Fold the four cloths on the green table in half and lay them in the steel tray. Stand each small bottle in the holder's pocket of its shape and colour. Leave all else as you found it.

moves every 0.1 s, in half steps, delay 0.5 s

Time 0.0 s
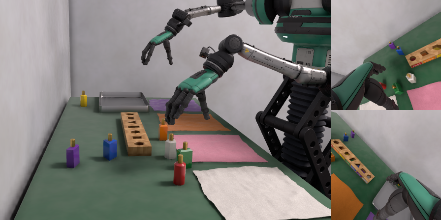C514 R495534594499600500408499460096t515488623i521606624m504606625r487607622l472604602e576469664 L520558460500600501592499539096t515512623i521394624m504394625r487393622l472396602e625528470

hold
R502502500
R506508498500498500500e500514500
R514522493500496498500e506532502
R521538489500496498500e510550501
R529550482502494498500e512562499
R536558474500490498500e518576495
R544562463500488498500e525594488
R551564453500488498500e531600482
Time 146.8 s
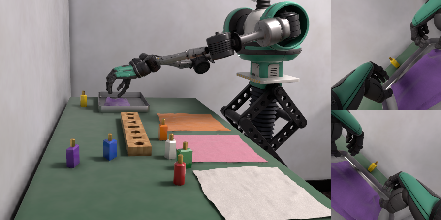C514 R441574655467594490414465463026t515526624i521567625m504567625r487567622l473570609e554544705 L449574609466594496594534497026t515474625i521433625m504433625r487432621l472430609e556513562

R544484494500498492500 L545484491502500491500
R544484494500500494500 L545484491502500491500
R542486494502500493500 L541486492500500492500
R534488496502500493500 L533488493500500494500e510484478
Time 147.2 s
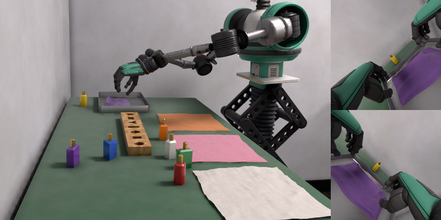C514 R451571654472596492412471462026t515526624i521567625m504567625r487567622l473570609e558547709 L459571607471596498596529497026t515474625i521433625m504433625r487432621l472430609e559510552

R522492498 L523492493
L510496497
R502498499
hold
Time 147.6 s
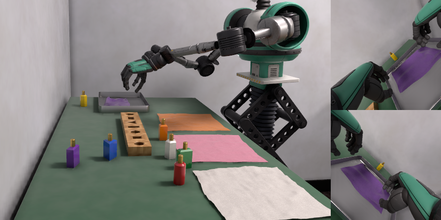C514 R462567652477597492411476462026t515526624i521567625m504567625r487567622l473570609e562549712 L471567605476597499597524498026t515474625i521433625m504433625r487432621l472430609e563508542

hold
R513502488499500498500t500495500i500505500m500505500r500506500l500505500 L513502488499500498500t500504499i500496500m500495500r500496500l500496500
R530504473t500489500i500510500m500511500r500511500l500511500 L530504473501500496500t500510499i500490500m500490500r500491500l500490500
R548506455501500496500t500489500i500511500m500511500r500511500l500511500 L548506455t500512500i500489500m500489500r500489500l500489500
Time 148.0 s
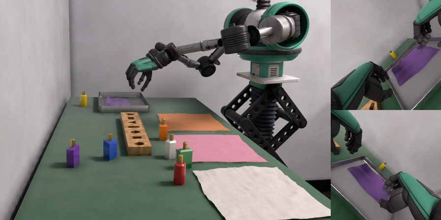C514 R466566652480598493410478462026t515526624i521567625m504567625r487567622l473570609e563549713 L475566604478598499598522498026t515474625i521433625m504433625r487432621l472430609e564506540

R559508444502500493500 L559508444501500496500i500492500l500492500
R563508438 L563510436502500493500e554488441
R564508440501500496500 L563510436502500493500t500501500
R564508440500500494500 L564508440500500494500
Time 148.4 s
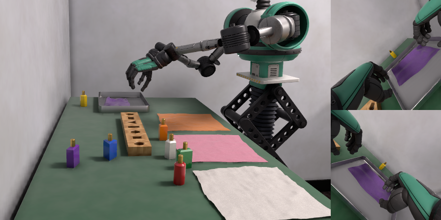C514 R467566651480598493410479462028t515525624i521568625m504568625r487569622l473571609e563549712 L476566603479598499598521498027t515474624i521432625m504432625r487431621l472430609e565506539

R564508440502500493500 L564510440500502494500
R566510440502500493500 L563510438502500493500
R566510440500500494500 L563510438502500491500
R563508438500498494500 L563510438500500492500
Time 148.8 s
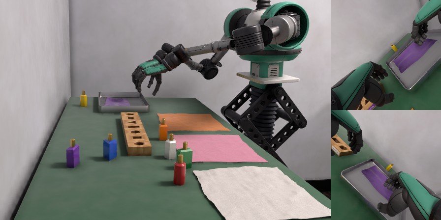C514 R478568640483598494409482462049t515515624i521579625m504579625r487579622l472581609e566553708 L487568592482598500598518498050t515486624i521421625m504421625r487420621l472418610e574505528

R564508440502498493500e507506467 L563510438500500494500e575480470
R562508441502500493500e494498479 L564510440500500494500
R561510443500500494500e489496482 L561510443502500493500
R556514449500500494500e484494488 L556514449502500493500
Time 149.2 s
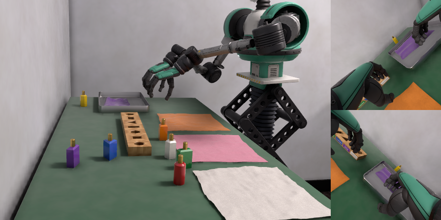C514 R492570627488599495409487462050t515515624i521579625m504579625r487579622l472581609e570557702 L501570579486599501599514498050t515486624i521421625m504421625r487420621l472418610e589504517

R550516457500500494500e477488492 L549516455500500494500
R542518465501500496500e478488496 L541520463500502494500
R536522473501500496500e493496491 L535522469500500494500
R533524476501500496500 L530524475501500496500
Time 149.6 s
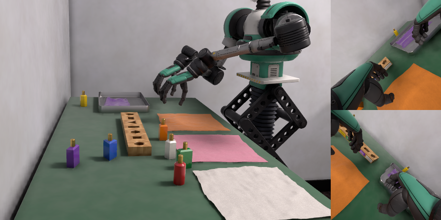C514 R506572614492600495408491461050t515515624i521579625m504579625r487579622l472581609e571558695 L515572566491600502600509498050t515486624i521421625m504421625r487420621l472418610e605500511

R531524477501500496500 L529524479501500496500
R527524480501500496500 L529524479500500494500
R526522482 L526524480
R521522486499500498500 L518524484
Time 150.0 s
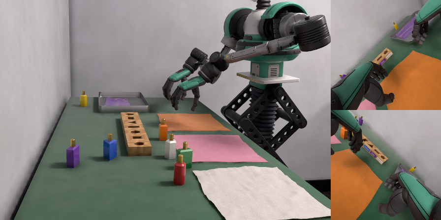C514 R517575604496600496408495461050t515515624i521579625m504579625r487579622l472581609e567556693 L526575556495600503600505498050t515486624i521421625m504421625r487420621l472418610e618498508

R514520490499500498500 L514522490499500498500
R509518493 L509518495
R504518499 L504518499
R500516500 L500518500
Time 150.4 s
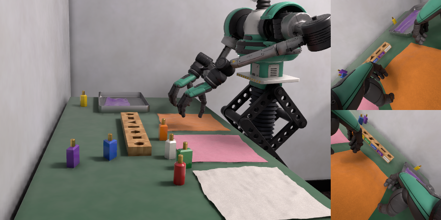C514 R524580599499600497408498462050t515515624i521579625m504579625r487579622l472581609e569557690 L533580551499600503600501498050t515486624i521421625m504421625r487420621l472418610e624497508

R500516500 L500516500
R500516500 L500516500
R501516502 L500516500
R501514502 L500514500
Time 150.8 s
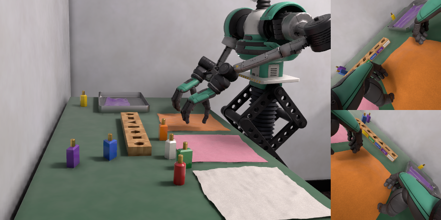C514 R527585597500600497408499461050t515515624i521579625m504579625r487579622l472581609e571558689 L536585549500600503600500498050t515486624i521421625m504421625r487420621l472418610e626497508

R500510500 L500510500
hold
hold
hold
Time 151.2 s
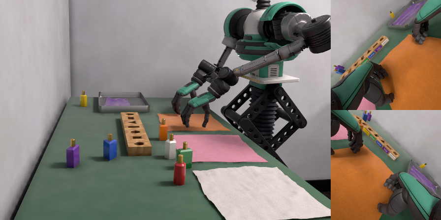C514 R528589597500600497408499461050t515515624i521579625m504579625r487579622l472581609e572559689 L536589549500600503600500498050t515486624i521421625m504421625r487420621l472418610e624499508

R500506500t500506500i500496500m500496500r500495500l500494500 L500506500t501495500i500505500m500504500r500505500l500503500
hold
Ri500495500m500496500r500494500l500494500 Li500505500m500504500r500505500l500503500
Ri500496500m500496500r500494500l500494500 Lt501495500i500505500m500504500r500505500l500503500
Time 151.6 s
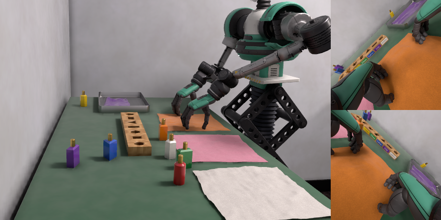C514 R528590597500600496408499461050t515514624i521579625m504579625r487579622l472581609e573559689 L536590549500600503600500498050t514486624i521421625m504421625r487420621l472418610e623499508

Rt501505500i500496500m500496500r500494500l500494500 Li500505500m500504500r500505500l500504500
Ri500496500m500496500r500494500l500494500 Lt501499500i500505500m500504500r500505500
Rt501506500i500496500m500496500r500494500l500495500 Lt501500500i500505500m500504500r500505500l500504500
Ri500496501m500496501r500494500l500495500 Li500505500m500504500r500505500l500504500
Rt501502499i500497500m500496500r500494500l500495500 Li500506500m500504500r500505500l500504500
